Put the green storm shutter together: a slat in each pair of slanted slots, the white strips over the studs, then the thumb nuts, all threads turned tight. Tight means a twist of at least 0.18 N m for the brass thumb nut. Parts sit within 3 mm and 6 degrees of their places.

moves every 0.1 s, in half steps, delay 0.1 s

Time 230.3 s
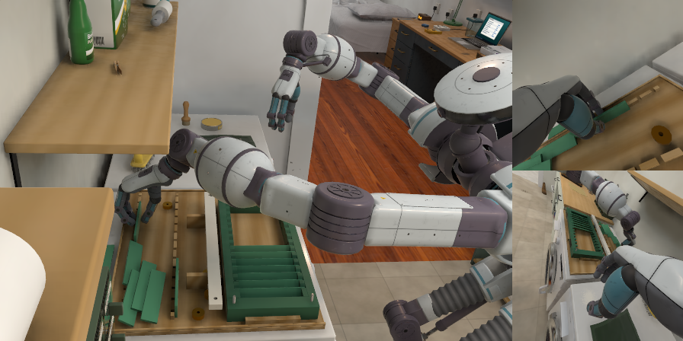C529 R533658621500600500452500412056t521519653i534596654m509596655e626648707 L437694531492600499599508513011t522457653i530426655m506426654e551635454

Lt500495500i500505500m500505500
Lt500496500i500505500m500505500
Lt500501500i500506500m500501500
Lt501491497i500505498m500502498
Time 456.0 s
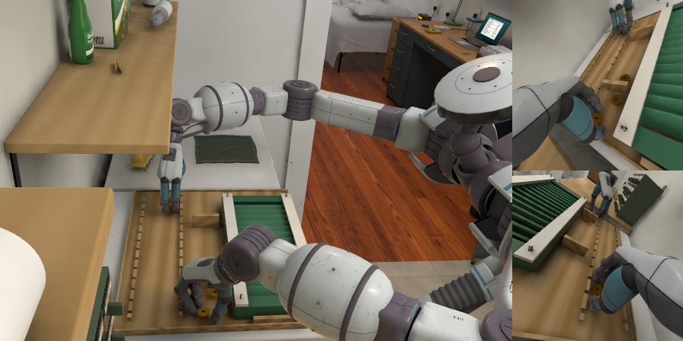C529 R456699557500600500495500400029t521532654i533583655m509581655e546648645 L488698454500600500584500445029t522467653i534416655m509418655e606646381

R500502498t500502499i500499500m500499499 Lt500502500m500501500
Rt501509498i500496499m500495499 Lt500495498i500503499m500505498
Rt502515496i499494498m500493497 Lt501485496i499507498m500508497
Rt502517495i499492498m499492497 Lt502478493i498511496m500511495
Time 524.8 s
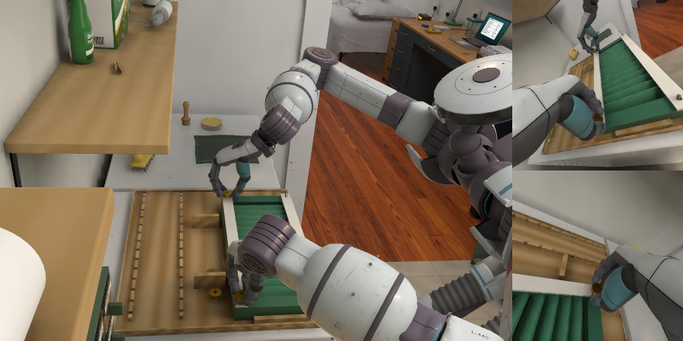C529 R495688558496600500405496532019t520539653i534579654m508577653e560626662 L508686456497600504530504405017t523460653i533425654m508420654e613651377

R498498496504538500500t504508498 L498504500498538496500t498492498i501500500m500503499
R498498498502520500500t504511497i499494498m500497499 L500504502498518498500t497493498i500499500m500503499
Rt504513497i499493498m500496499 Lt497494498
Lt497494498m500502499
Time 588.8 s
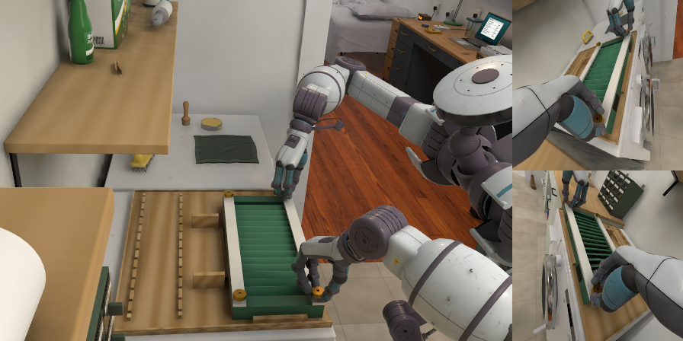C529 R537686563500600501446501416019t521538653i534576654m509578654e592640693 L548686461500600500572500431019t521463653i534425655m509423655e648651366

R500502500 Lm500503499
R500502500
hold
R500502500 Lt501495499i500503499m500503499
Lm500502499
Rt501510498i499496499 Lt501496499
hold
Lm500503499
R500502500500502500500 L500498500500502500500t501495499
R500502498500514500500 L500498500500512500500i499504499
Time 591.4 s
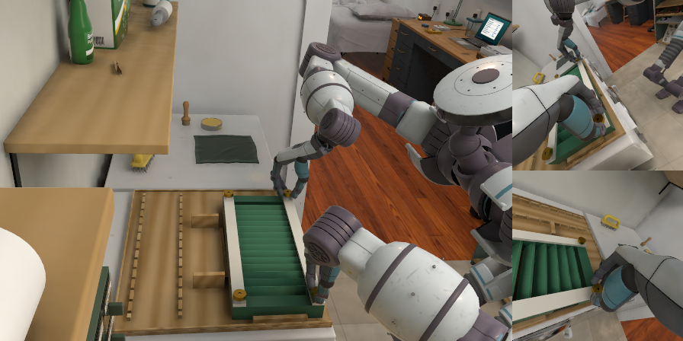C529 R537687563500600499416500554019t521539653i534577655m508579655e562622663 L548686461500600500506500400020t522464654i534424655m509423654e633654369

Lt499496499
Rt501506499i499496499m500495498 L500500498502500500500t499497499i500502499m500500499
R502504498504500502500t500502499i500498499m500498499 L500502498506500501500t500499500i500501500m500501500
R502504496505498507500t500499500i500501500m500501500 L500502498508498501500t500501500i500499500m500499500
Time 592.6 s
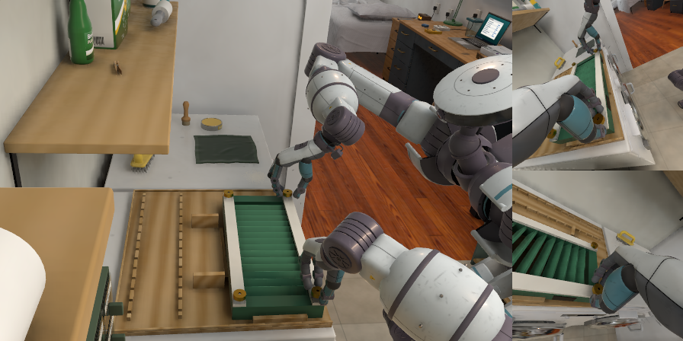C529 R538687563497600502402496517028t521534653i534582655m508584655e570625673 L548686461499600504541504409031t522469654i534417655m509418655e644653367

R500498504498416502500i500501500 L500498502500426502500
R498500502496420502500 L500500500500428502500
R496500502496422500500e568530551 L500500500500430502500t500499500
R496498502496424500500 L500500502500432502500e490490499
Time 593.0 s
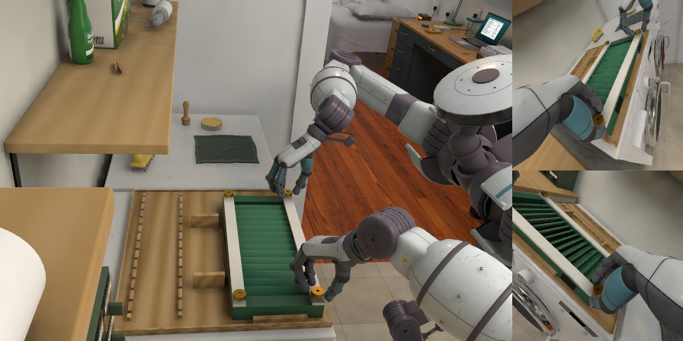C529 R537686563496600500410496457029t522534653i534583655m508583655e587634689 L548685461497600502583504444031t522468654i534417655m509417655e651651366

R498498502496428500500t500499501m501500500 L502498502500436502500
R498500502498430500500 L502498502500438502500
R496500502498430500500t500499500 L500502502498436500500
R496502500498430498500 L500502502498436500500
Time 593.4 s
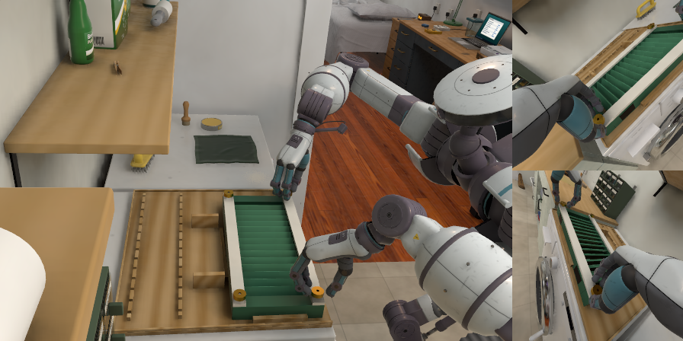C529 R537686563497600498446496416030t521533654i534583655m509583655e594637694 L549685462496600501599505490030t522467654i534417655m509417655e646650366

R498502502498430498500 L500502502498436500500
R500502502500426498500e460504477 L500502504498434500500e402492528
R498502502500426498500 L500502504496432500500
R498504500500438498500 L500502502496444498500
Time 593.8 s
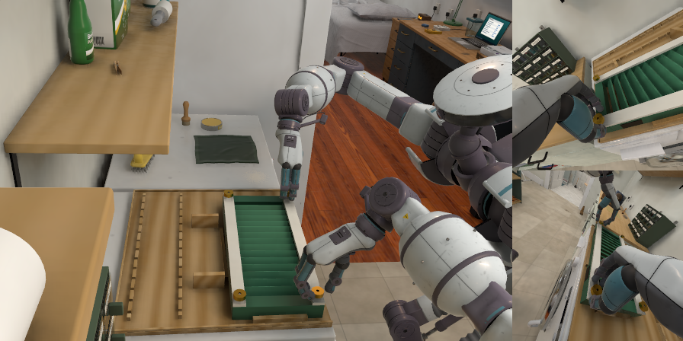C529 R537687563498600496497496400030t521532653i534583655m509583655e589640691 L549685462496600500593504538030t522467654i534417655m509417655e630650370

R498504500500456498500e463502473 L498504502496460498500e437484525
R500502500500476498500 L500502502498478500500
hold
hold
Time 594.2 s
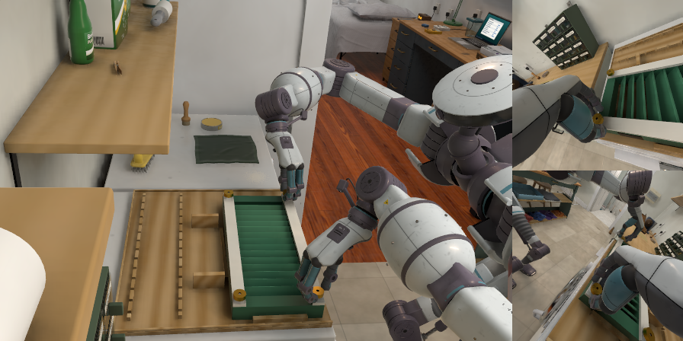C529 R537687564500600495531495405030t521532653i534583655m509583655e582640686 L548686462496600498576504564030t522467654i534417655m509417655e616647376

hold
R498500500502500498500t500501500i500497500m500498500 L500502500498502498500t500496500i500503500m500502500e500492500
R498498500t500505500i500494500m500494500 L500502500t500494500i500506500m500505500e500488502
R500498500502502500500 Le502486500
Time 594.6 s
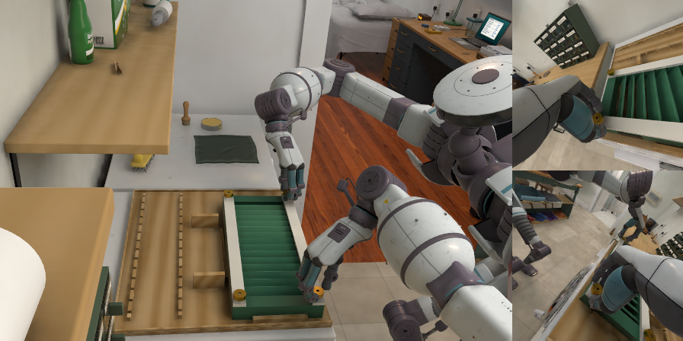C529 R537687564501600496531496405030t521532653i534583655m509583655e581640686 L549686462497600497576504564029t522467654i534417655m509417655e616647376

R500500500500506500500 L500500500500504498500t500497499i499501499m500501499e506486499
R500500500500518500500t500501499i499498499 L502500500500516500500i499501499m500504499e526490489
R502498500500532500500t501506498i499495498m499497498 L502500498500530500500t499499499
R504498498500554500500t501511497i499493498m499495498 L502498498500550500500i500499500m500501499
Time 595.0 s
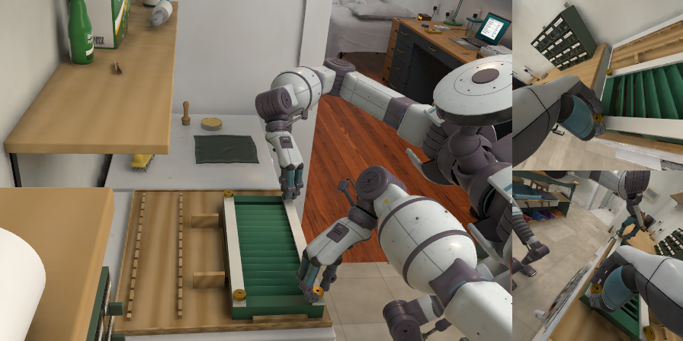C529 R536687564501600497525496403022t521536653i534578655m509578655e582640686 L548686462497600497580504560022t522462653i533421654m509419654e618644375

R502498498500572500500t501507499i499496499m500497499e550490532 L502498498502564500500t500494499i500502500m500501499
R502496498500574502500t502510498i499495499m500497499 L502498498502566500500t501489497i500504499m500503498
R502496498500570502500t502511498 L500498496502564500500t501486496i499506498m500505498
R502498498500570502500t503513497i499494498m500495498 L498498496502564500500t500488497m500506498
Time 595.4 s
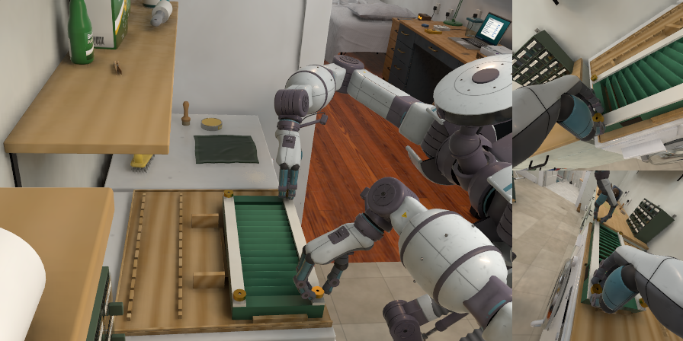C529 R537687564500600497478497402019t520536653i534576654m509576654e591638692 L549686462497600498598503522020t522460653i534421654m509420654e635646369

R502498498500570502500t503510498i499495499m500496499e513484506 L496498498504562500500t500490497i499505499
R502498498500570502500t503508498i499496499m500497499e498494500 L496498498504562500500
R502498498500570502500t503507498m500498499e475518487 L498498498504564500500i500503499
R500498498500574502500t503505499i500497499 L498500498502566500500m500504499
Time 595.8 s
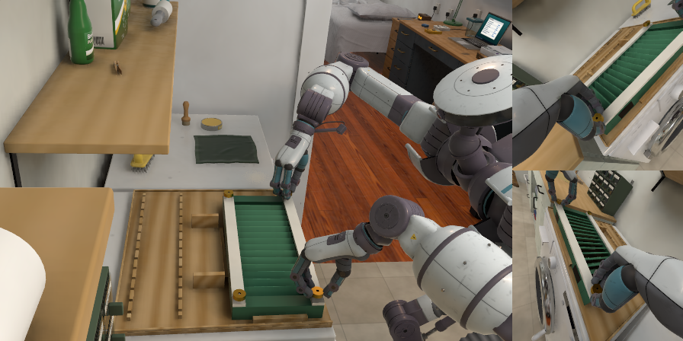C529 R537687564498600498432497427019t520537653i534576655m509576654e594637693 L549686462497600500597503475018t522461653i533423654m509421654e648648366

R500498498502578502500t502504499m500498499 L498500500502570500500t500491498
R502498496502582502500 L498500500504574498500i499502500m500503499
R500500496502582500500t502505499e414468429 L496500500504574498500
R500500496502582500500e411450417 L496500500502574498500
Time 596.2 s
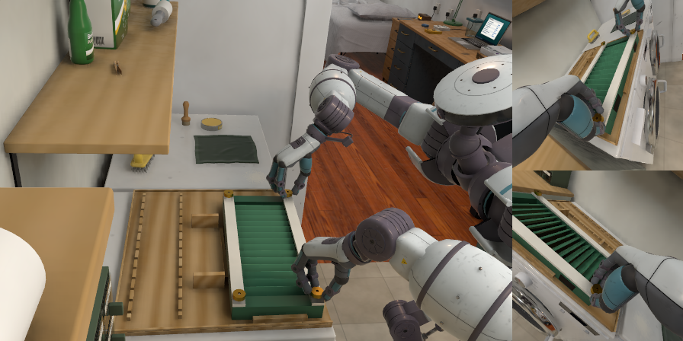C529 R537687563497600499403497476020t521537653i534576655m509577654e583637686 L549686461497600502571503430019t522461653i534423654m508421654e651650366

R500500496504582500500t502506499e409444402 L496502502500574498500
R500500496504580500500m500496499e416454399 L496502502502572498500t499492497m500502499
R500500496504564500500e440448416 L496502502502558498500t499492498i500501500m500501500
R500500496504544500500e461454437 L498502502500540498500t498493498
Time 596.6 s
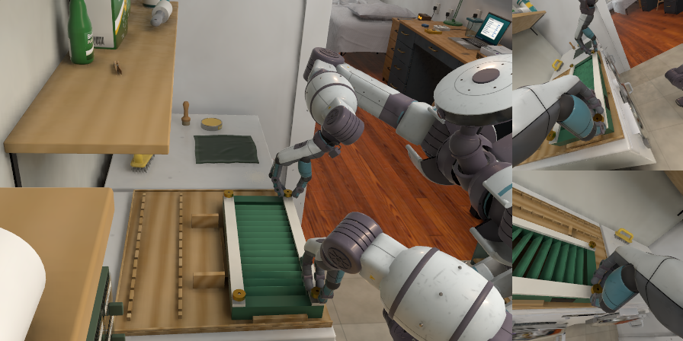C529 R537687563497600500407497536019t521537653i534576654m509578655e565627669 L548686461499600504524504403019t523462653i533423654m508421654e641651367

R500500498504524500500 L500500504500522498500t498491498i500502499
hold
Lt498491498
Rt503504499m499496498
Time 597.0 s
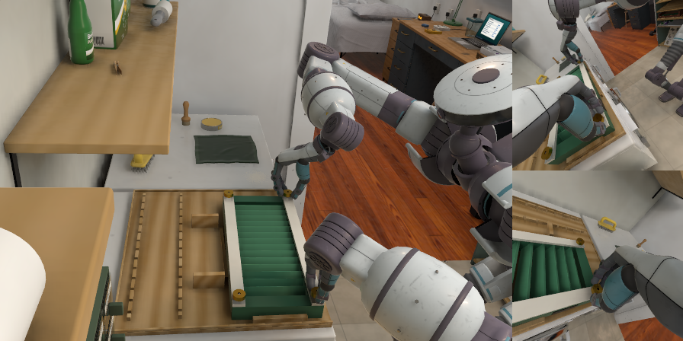C529 R537687563496600502416496554019t521537653i534576654m509578655e561621661 L548686461500600504506504400019t523462653i533423654m508421654e636652369

Rt502503500i499498500m500497499 Lt499494499i500501500
Rt501501500i500499500m500499500 Lt500498500
R500500498500496498500t499500500i500500499m501500500 L500502502498496498500t501500500i500499500m500499500
R500500500500482498500t500499500i500501500m500501500 L500500502498484500500t500500499
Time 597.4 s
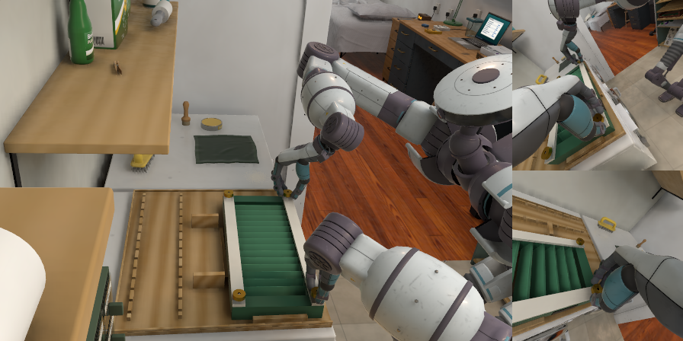C529 R537687563496600503416495554020t521537653i534577655m509578655e560621661 L548686461500600504506504400020t523462653i534423654m508421654e635652369

R500498500500466500500i500501500m500501500e528506536 L500498502500470500500t500501500i500498500m500498500
R502496502500444500500t500499500i500502500m500501500 L502496502500450500500m500498500
R502496502500426500500t500497500i500503500m500503500e572530589 L504498502500434500500t500502500i500497500m500497500
R502498504498416500500t500496500i500503500m500504500 L503496504500426502500i500498500m500498500
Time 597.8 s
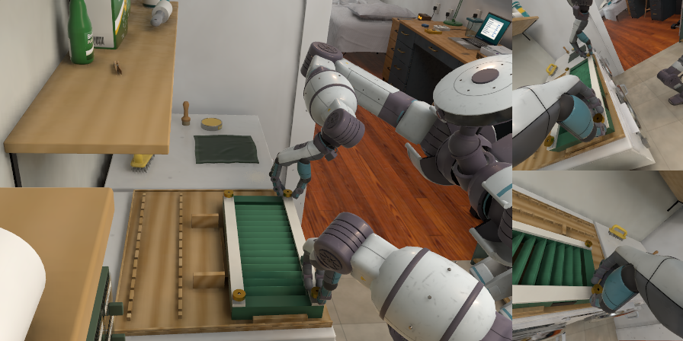C529 R537686563497600502405496532023t521536653i534578655m509580655e566623668 L548686461500600503528503404024t523464654i534421654m508419654e641651367

R499498506498414500500e594544590 L502496504500424502500t500502499
R497500506498416500500t500499500i500503500 L500498502500424502500i500499500
R496500502498420500500t500501500m500500499 L500500500500426502500t499501500i500499500
R496500502496422500500e563532548 L500500500500430502500i500498500e500490498
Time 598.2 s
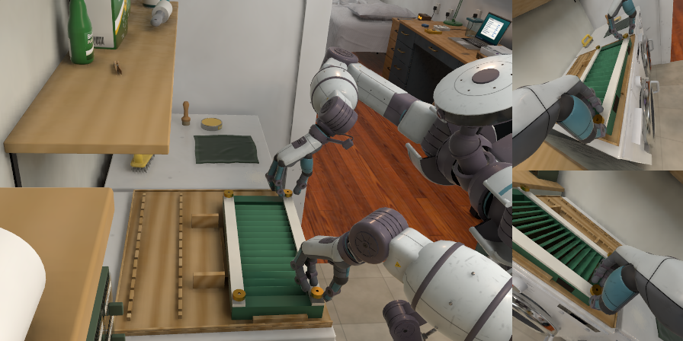C529 R537686563496600501405497470030t521532653i534581655m509584655e584631686 L548685462498600502575503434027t523466653i534419654m508418654e650650366

R498498502496424498500t501501500 L500498500498432502500m500499500
R498498502496428498500 L502498502498436502500
R496500502496430500500 L500500502498436502500t499500500
R496502500498430500500 L500502502498436502500
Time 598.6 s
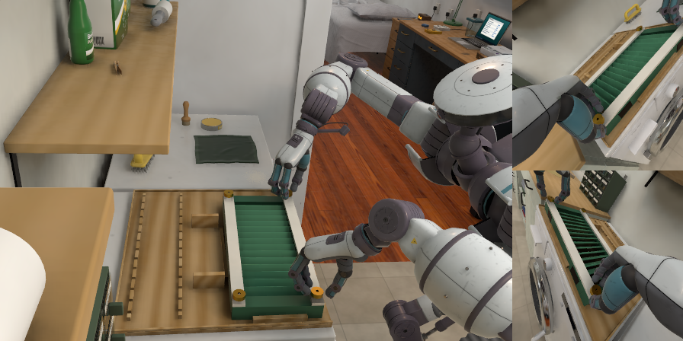C529 R537686563497600499436497423030t521533653i534583655m509583654e593637693 L549685462497600501598503479029t522467653i534417654m508417654e648648366

R498502502498430498500e485504492 L500502502498436500500e428490513
R500502502498428498500 L500502502498436500500
R498502502500424498500 L500500504496432500500
R498504500500424498500 L500502504496434500500e395488538
